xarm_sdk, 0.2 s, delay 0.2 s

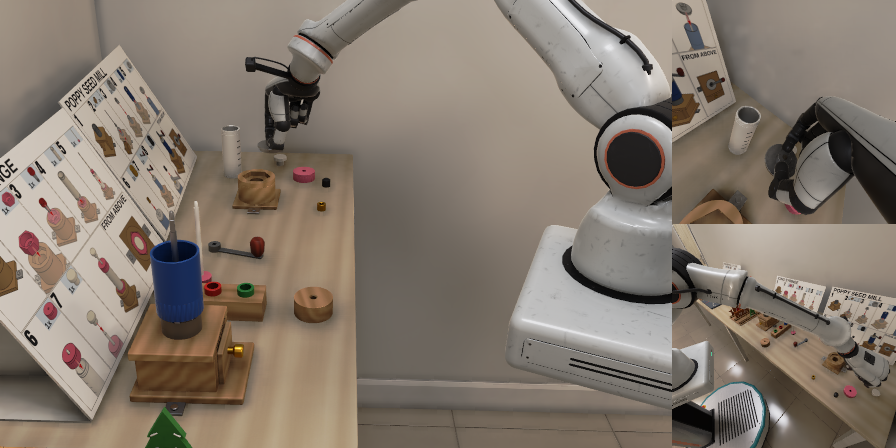R 799 -339 76, 17 7 -98, 59 -81 5, 8, tips 25 46 154, 25 85 156, 9 64 89, -14 61 79, -31 59 72. Base. Camera 105 914 606, 35 -82 -45, -91 -40 2
arm.set_servo_cartesian([799.1, -339.1, 75.7, 177.3, -10.3, 36.7])
arm.set_gripper_position(47)
arm.move_thumb(24.7, 45.6, 154.1)
arm.move_index(25.4, 84.6, 156.5)
arm.move_middle(9.1, 64.3, 89.0)
arm.move_ring(-14.3, 61.1, 79.5)
arm.move_little(-31.2, 58.9, 72.2)
base.move(0.0, 0.0, 0.0)

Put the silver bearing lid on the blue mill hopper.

arm.set_servo_cartesian([734.5, -255.8, 133.2, 177.7, -10.0, 33.8])
arm.set_gripper_position(0)
arm.move_thumb(25.5, 53.1, 151.5)
arm.move_index(26.6, 76.9, 153.0)
arm.move_middle(9.1, 64.4, 88.8)
arm.move_ring(-14.5, 61.8, 79.1)
arm.move_little(-30.5, 58.9, 72.1)
